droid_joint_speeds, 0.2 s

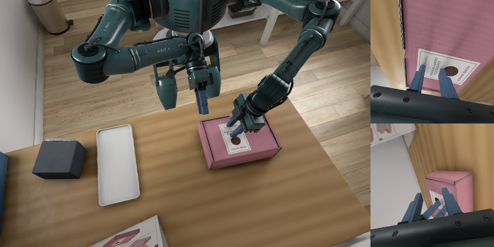R joints 97 30 -101 133 37 -99 18, 450 -91 145, 82 -8 -57, -57 4 -82, 42. L joints 98 17 -102 76 113 -68 -41, 517 -7 91, -4 -33 -94, 99 -10 -1, 30. Torso joints 370. Base. Camera 796 -254 724, -48 14 -87, 29 96 -1

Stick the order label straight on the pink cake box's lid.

[0.22, 0.95, 0.39, 0.01, 0.99, 0.59, -0.87, 0.27, 0.08, 0.01, 0.07, -0.02, 0.05, -0.12, 0.00, 0.73, 0.000, 0.000, 0.000, 0.00]
